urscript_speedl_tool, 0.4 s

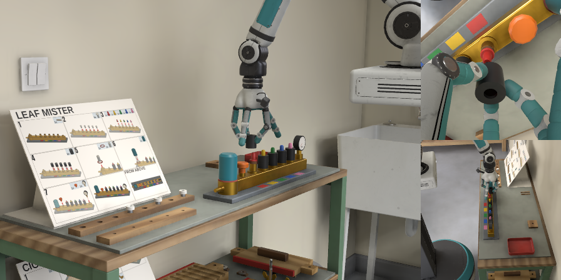R 123 281 1807, 0 100 0, -81 0 59, 25, tips 0 -20 145, 100 -33 140, 13 16 146, -12 18 146, -100 -33 140. Camera 441, 0 16 99, 100 -1 0

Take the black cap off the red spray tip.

speedl(in_tool([-0.013, 0.154, 0.067, 0.00, 0.00, 0.00]), a=5)
rq_move(239)
set_thumb([0.000, 0.000, 0.000])
set_index([-0.004, 0.001, 0.003])
set_middle([0.000, 0.000, 0.000])
set_ring([0.000, 0.000, 0.000])
set_little([0.004, 0.001, 0.003])
